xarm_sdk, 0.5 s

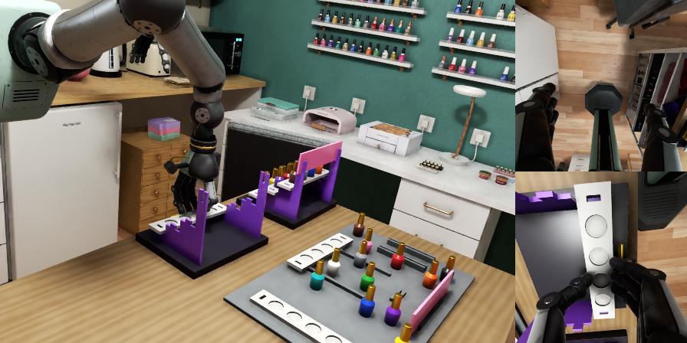R 264 -484 925, -2 0 -100, 4 100 0, 23, tips 0 -20 144, 23 21 147, 0 21 146, -23 21 146. L 585 79 1158, 0 0 -100, 0 -100 0, 126, tips 0 76 145, 23 -74 147, 0 -74 147, -23 -74 147. Base. Camera -457 -1147 1397, 77 54 -34, 61 -78 14
right.set_servo_cartesian([263.9, -483.9, 924.8, -179.8, -1.4, 177.5])
right.set_gripper_position(156)
right.move_thumb(0.0, -19.8, 143.9)
right.move_index(23.0, 21.0, 146.5)
right.move_middle(0.0, 21.0, 146.4)
right.move_ring(-23.0, 21.0, 146.1)
left.set_servo_cartesian([584.7, 78.9, 1158.0, -179.9, 0.1, 0.0])
left.set_gripper_position(850)
left.move_thumb(0.0, 75.7, 144.9)
left.move_index(23.0, -74.0, 146.6)
left.move_middle(0.0, -74.0, 146.6)
left.move_ring(-23.0, -74.0, 146.6)
base.move(0.0, 0.0, 0.0)

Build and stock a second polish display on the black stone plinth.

right.set_servo_cartesian([264.1, -484.1, 919.8, -179.9, -0.3, 177.5])
right.set_gripper_position(54)
right.move_thumb(0.0, 8.2, 128.9)
right.move_index(23.0, 4.5, 140.5)
right.move_middle(0.0, 5.5, 140.9)
right.move_ring(-23.0, 5.5, 140.6)
left.set_servo_cartesian([584.9, 79.1, 1158.0, -179.9, 0.1, 0.0])
